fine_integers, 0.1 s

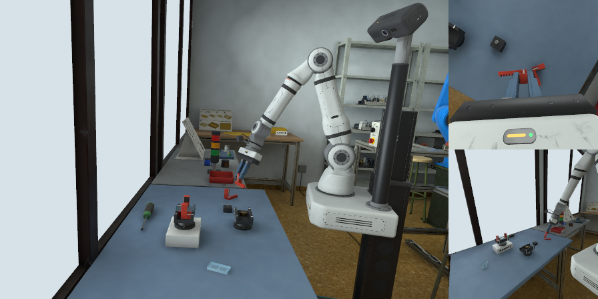R 472 63 119, 33 29 -90, 73 -68 5, 15. Base. Camera 295 1345 469, 19 -97 -18, -98 -20 6
47203,6285,11881,-26822,-11859,-6471,1543,0,0,0

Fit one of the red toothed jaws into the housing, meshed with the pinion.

46018,11427,12551,-27904,-9658,-6957,0,13,1,-1
